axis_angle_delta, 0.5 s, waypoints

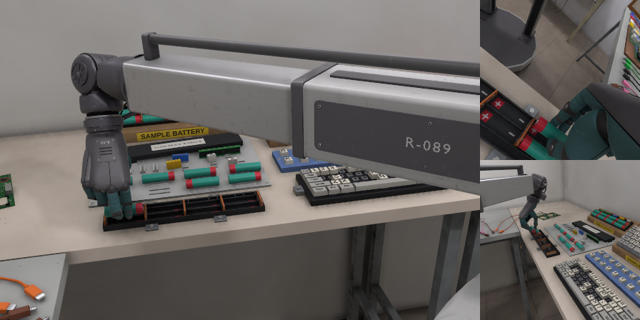R 662 345 30, 24 -7 -97, -92 31 -25, 13, tips 14 33 122, 23 61 123, 7 62 122, -8 29 64, -17 31 56. Base. Camera -117 513 494, 80 -41 -44, -47 -88 -4

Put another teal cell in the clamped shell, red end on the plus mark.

position: 0.0 0.0 -0.3; rotation: -0.97 0.17 -0.17 0.8; gripper: 0.0; thumb: 0.2 1.7 -0.7; index: -0.1 -0.7 -0.2; middle: -0.1 -0.8 -0.3; ring: 0.0 0.0 -0.1; little: 0.1 0.0 0.1
base: 0.0 0.0 0.0
